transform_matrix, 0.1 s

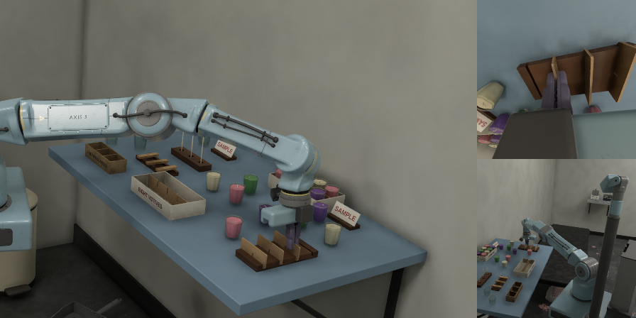R 713 -346 39, 4 -13 -99, -96 -28 0, 2. Base. Camera 20 -1760 806, 34 87 -35, 94 -32 11
matrix: 0.279 -0.960 0.035 0.713 -0.951 -0.281 -0.130 -0.346 0.134 0.003 -0.991 0.039; gripper: 0.002
base: 0.000 0.000 0.000

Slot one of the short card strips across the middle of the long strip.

matrix: 0.279 -0.960 0.035 0.713 -0.951 -0.281 -0.130 -0.346 0.134 0.003 -0.991 0.045; gripper: 0.000
